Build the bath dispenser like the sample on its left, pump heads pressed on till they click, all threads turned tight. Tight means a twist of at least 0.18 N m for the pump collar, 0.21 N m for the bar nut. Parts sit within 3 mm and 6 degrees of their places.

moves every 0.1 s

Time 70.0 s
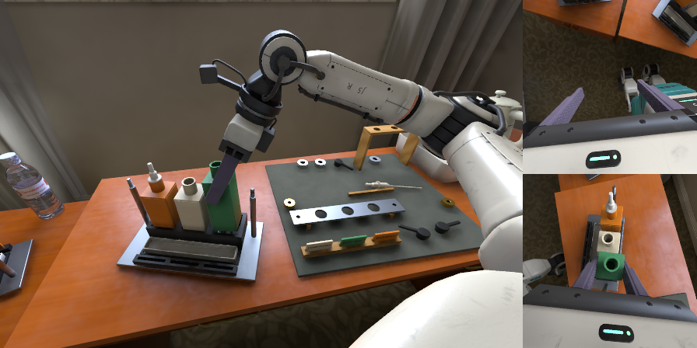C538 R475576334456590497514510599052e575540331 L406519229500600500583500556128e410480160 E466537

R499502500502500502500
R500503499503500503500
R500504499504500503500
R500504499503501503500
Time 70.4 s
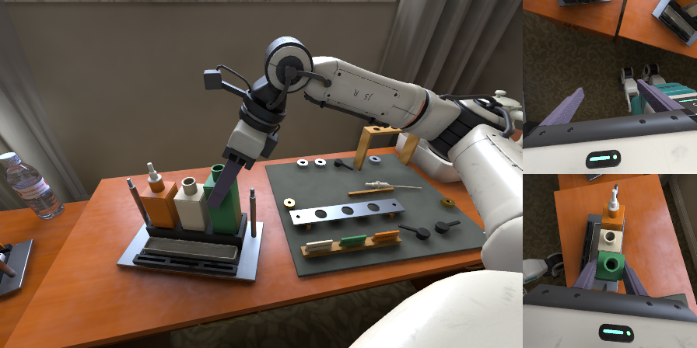C538 R475577333454589500513507599052e577541331 L406519229500600500583500556128e410480160 E466537

R500504499503501503500
R500504499
R500503499503500503500
R501504498
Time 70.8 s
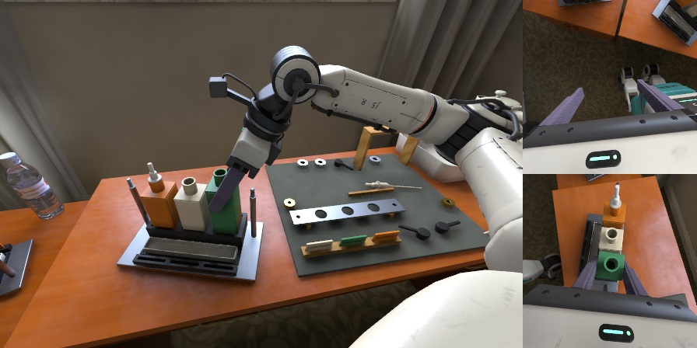C538 R476579332452588503513504599052e580542329 L406519229500600500583500556128e410480160 E466537

R501504498502500502500
R500505499502500502500
R500505499
R500505500
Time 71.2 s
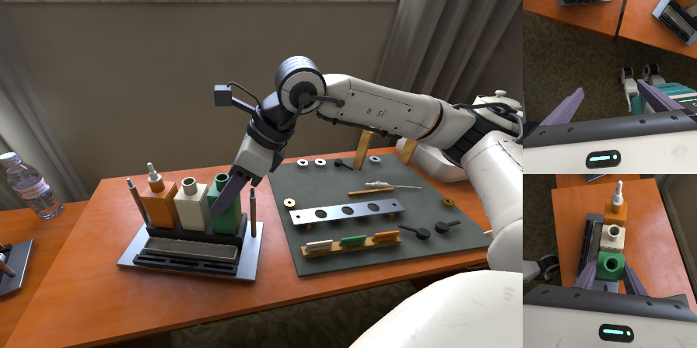C538 R476581332450586505513502599052e583542328 L406519229500600500583500556128e410480160 E466537

R500506500
R500506500
R500505499501500501500
R500505499
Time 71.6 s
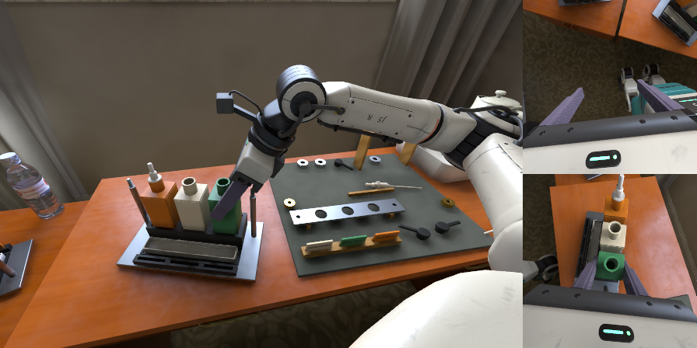C538 R476583332449586505513501599052e584543328 L406519229500600500583500556128e410480160 E466537

R500505500
R500504500
hold
hold
R500501500
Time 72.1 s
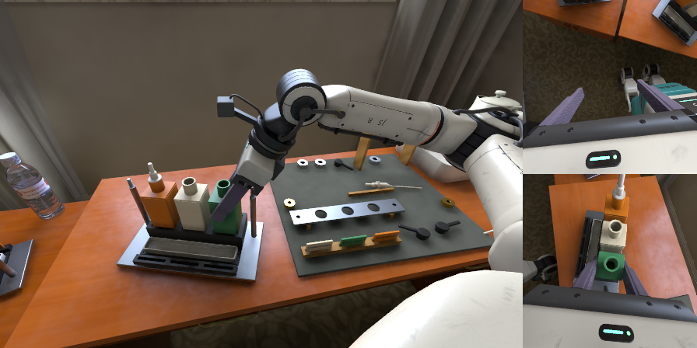C538 R476584332449586506513501599052e584544328 L406519229500600500583500556128e410480160 E466537

R500500501499500500511
R500499501
hold
hold
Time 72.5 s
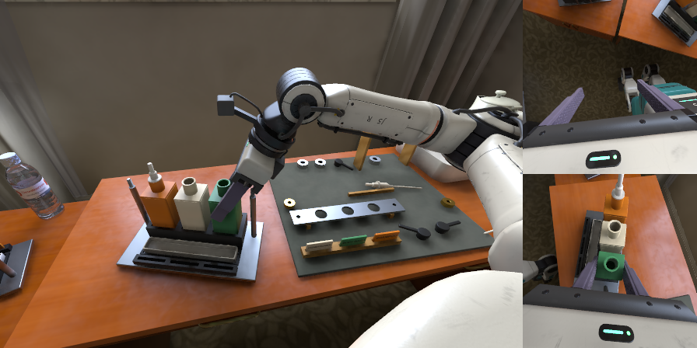C538 R476584332449586505513502599052e584544328 L406519229500600500583500556128e410480160 E466537

hold
hold
R500499500
R500493499
R500484500
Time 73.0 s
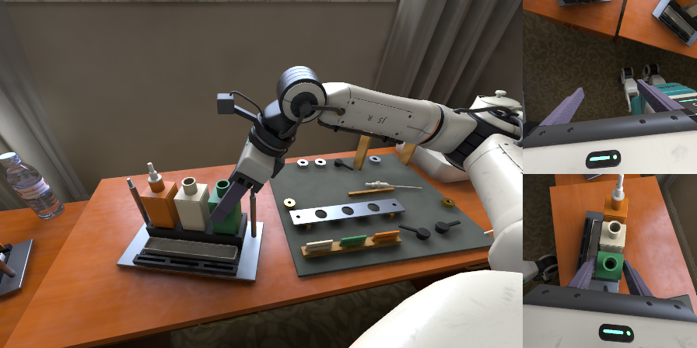C538 R476583332449586505513502599063e584543328 L406519229500600500583500556128e410480160 E466537

R500473500
R501464500
R503465500
R508470499500499499500
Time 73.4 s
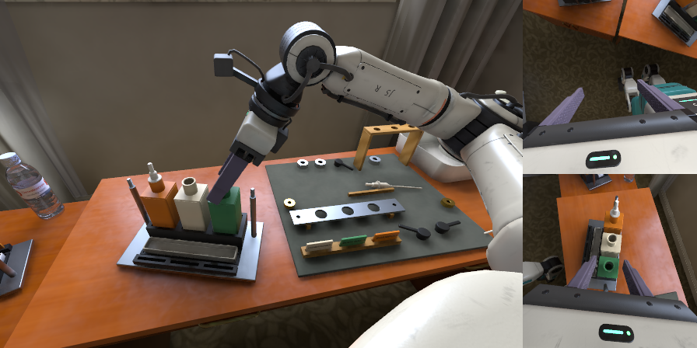C538 R477571332449586505513501599063e581539329 L406519229500600500583500556128e410480160 E466537

R521477498501497496500
R536485497502496491500
R549496494502493485500
R557506491501490480464e515490492
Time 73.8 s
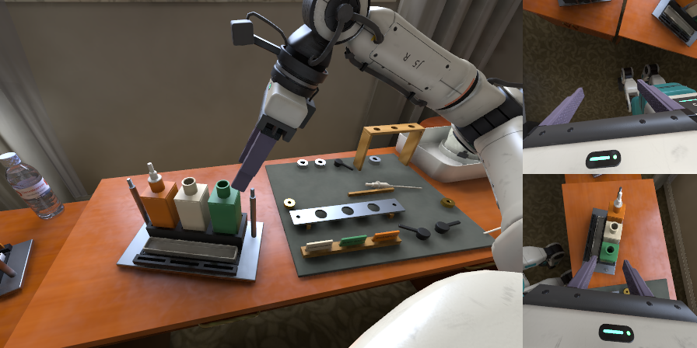C538 R488562331457590505508498600063e585535327 L406519229500600500583500556128e410480160 E466537

R559518488500489478500e514494492
R557526486500489478500
R552534484500490480500
R547538484499491482500
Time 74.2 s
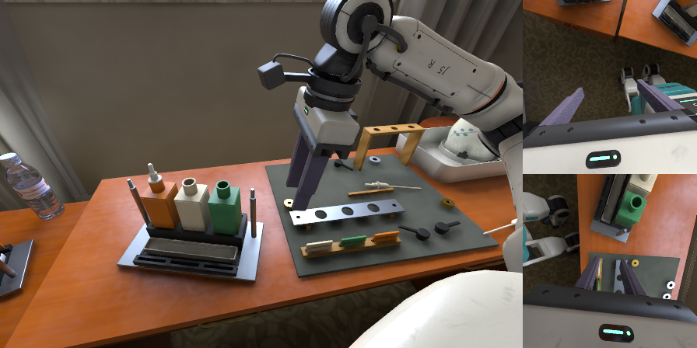C538 R516573324489599501489497599037e592535323 L406519229500600500583500556128e410481160 E466537

R537540486499494488500
R526538490
R514531494
R504522498
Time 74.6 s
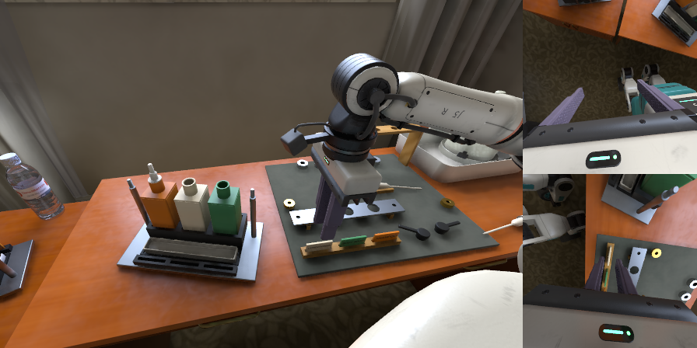C538 R528589320499600500484499599027e601539317 L406519229500600500583500556128e410481160 E466537

R500511500
R500503500
hold
hold
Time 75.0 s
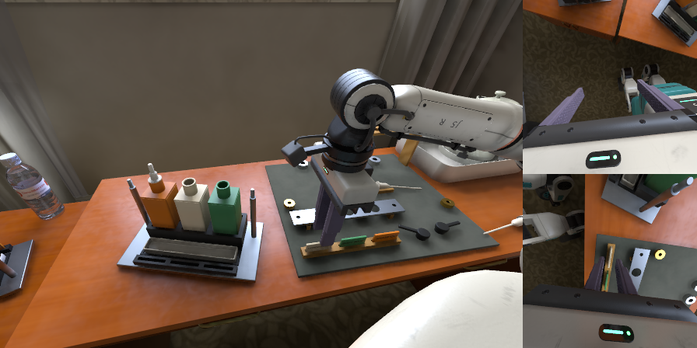C538 R528592320499600500484500599027e602540316 L406519229500600500583500556128e410481160 E466537

hold
R499508500500499499500
R499517500
R499519500
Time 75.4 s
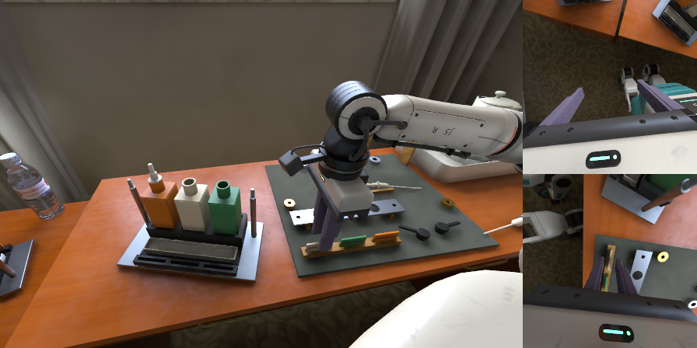C538 R527596320500600500483500599027e601540316 L406519229500600500583500556128e410481160 E466537

R500517500
R500514500
R500511499
R500506500
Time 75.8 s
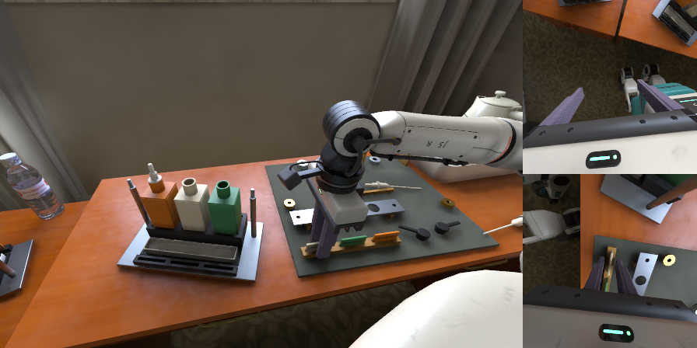C538 R527602320500600500483500599027e602542316 L406519229500600500583500556128e410481160 E466537

R500502500500500500473
hold
hold
hold
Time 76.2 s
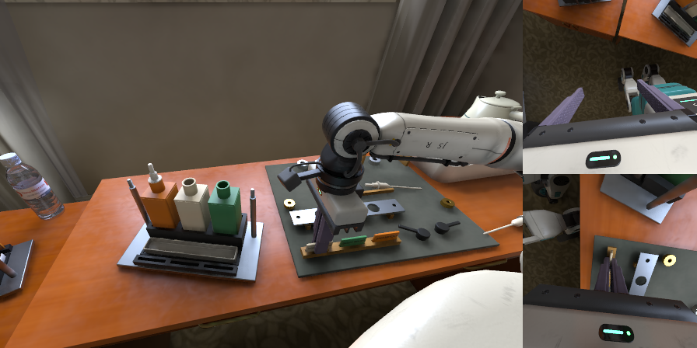C538 R527602320500600500483500599004e602542316 L406519229500600500583500556128e410481160 E466537

hold
hold
R500498500
R500492500
R499485500
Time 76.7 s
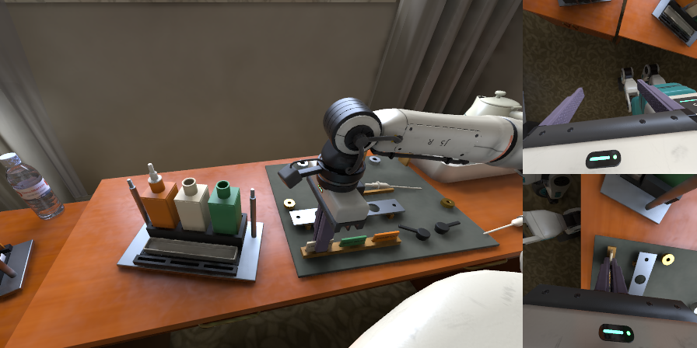C538 R527601320500600500483500599004e602542316 L406519229500600500583500556128e410481160 E466537

R496481500
R491480500
R479479498
R466478497e462494527 Le501500500
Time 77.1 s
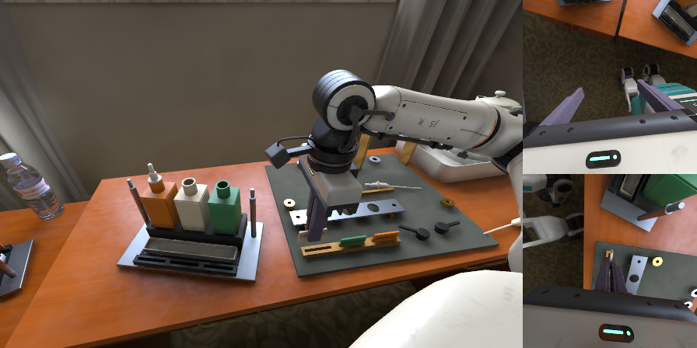C538 R521591319500600500483500599004e596541321 L406519229500600500583500556128e410481160 E466537

R455478495
R448480493
R444488491500503500500e440485522
R443495490500507499500e438481515
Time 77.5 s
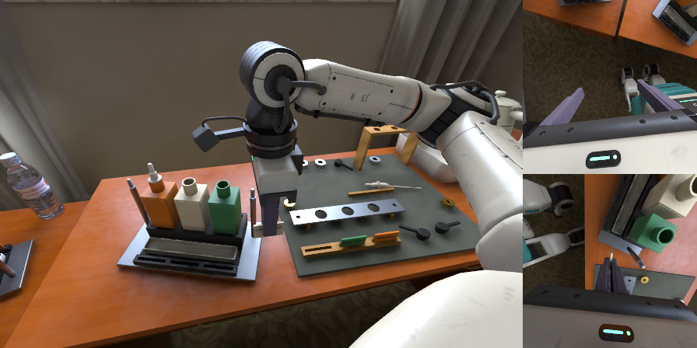C538 R501584316501600500485500599004e571536332 L406519229500600500583500556128e411480160 E466537

R442500490500512499500e440481509
R442504491500516498500e439482503
R443509493500515498500
R445514494501512499500
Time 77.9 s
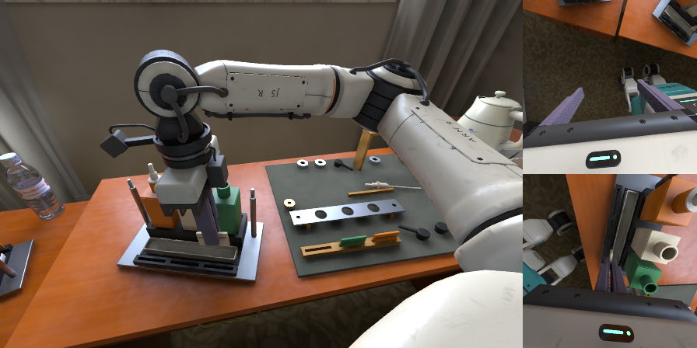C538 R473586312506600499507501600004e544529334 L406519229500600500583500556128e411480160 E466537

R453519495501507501500
R465522496
R480521498
R492518500
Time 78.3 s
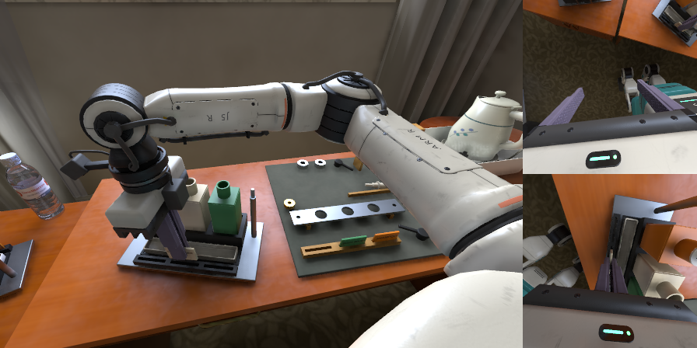C538 R460594310505600499511500599004e529532332 L406519229500600500583500556128e411480160 E466537

R498511500
R499504500500500500500
R500500500
hold
hold
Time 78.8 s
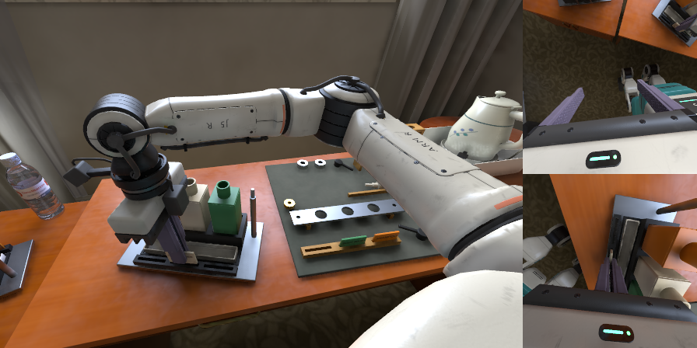C538 R460596310505600499511500599004e528534332 L406519229500600500583500556128e411480160 E466537

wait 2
R500501501
R500503501500500499500
R500505501
R499505501500500500500
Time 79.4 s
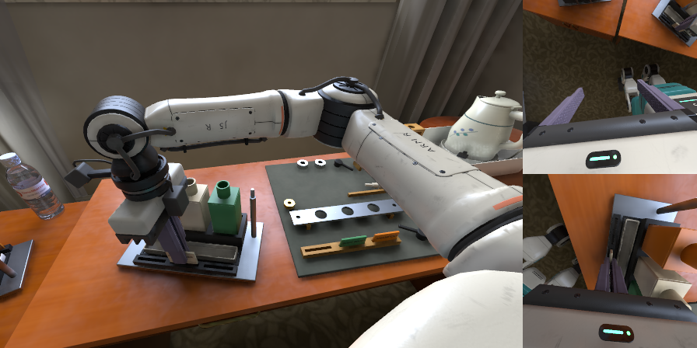C538 R460597311506600499511500599004e528534332 L406519229500600500583500556128e411480160 E466537

R499505500500500502500
R500505500500500503500
R501505500500500503500
R501504500500500503500
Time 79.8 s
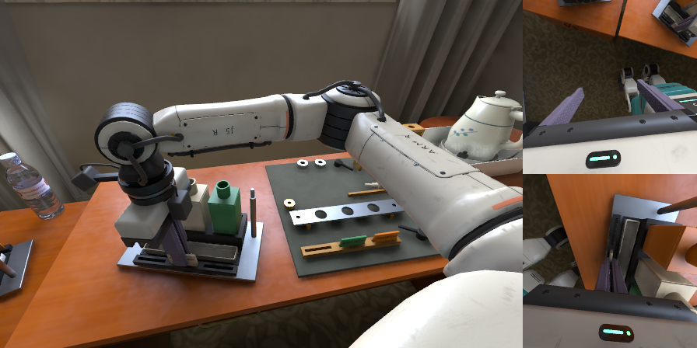C538 R460599311503600499511500599004e530536332 L406519229500600500583500556128e411480160 E466537

R500504500
R500505500
R500505500
hold
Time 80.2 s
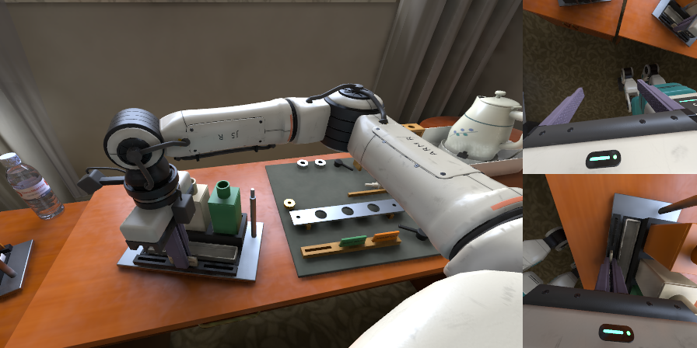C538 R460601311501600500511500599004e531537333 L406519229500600500583500556128e411480160 E466537

hold
R500501500
R500500500500500500510
hold
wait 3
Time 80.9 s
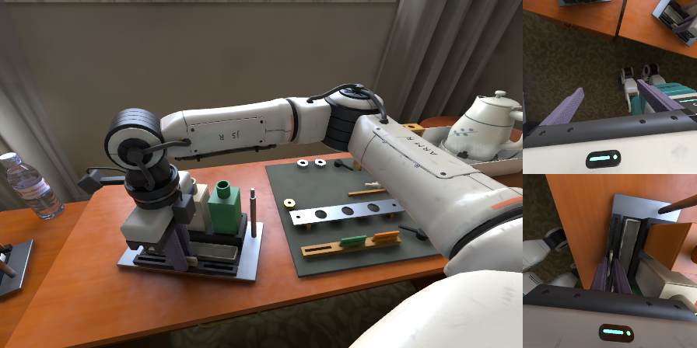C538 R460601311501600500511500599014e531537333 L406519229500600500583500556128e411480160 E466537

hold
R500498500
R500491500
R500484500500500500513
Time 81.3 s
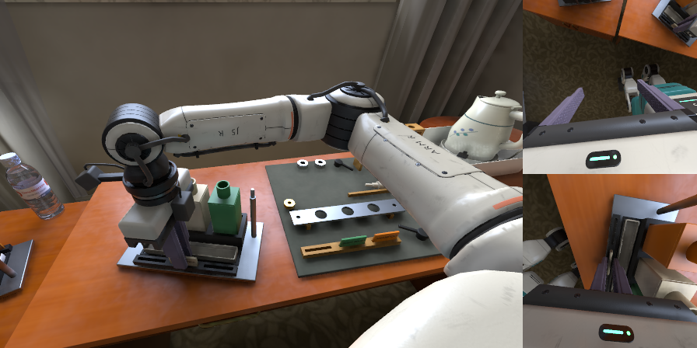C538 R460599311501600500511500599014e531536333 L406519229500600500583500556128e411480160 E466537

R505481500
R513480499
R528479498
R541477497
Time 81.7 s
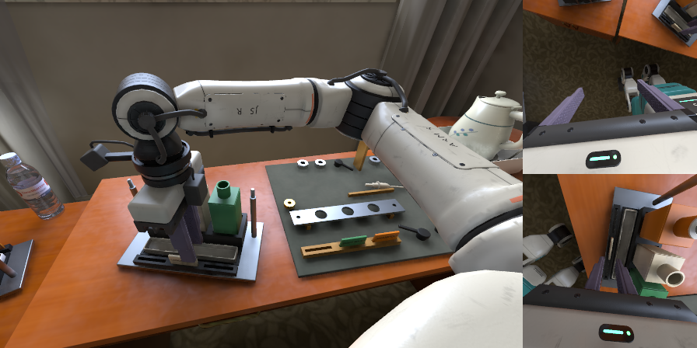C538 R469589310500600500511500599027e537532334 L406519229500600500583500556128e411480160 E466537

R551477499500498500500
R557479503500496500500
R559485509499494499500
R560491514499493499500e561502491
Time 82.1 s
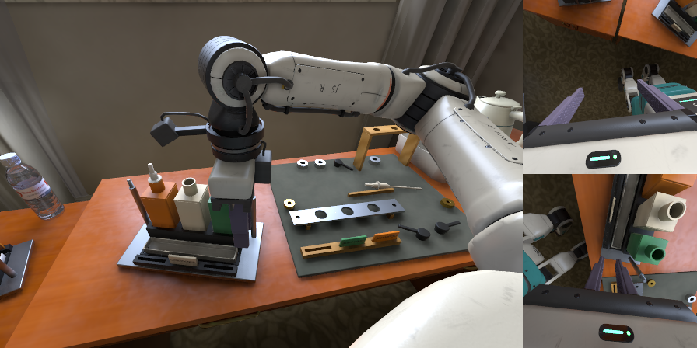C538 R493582313500600500504500600027e560530334 L406519229500600500583500556128e411480160 E466537

R561495516500492499500e565504485
R562497515500491499500e565508479
R562500514500491499500e564510472
R562503513499492499500e561510465
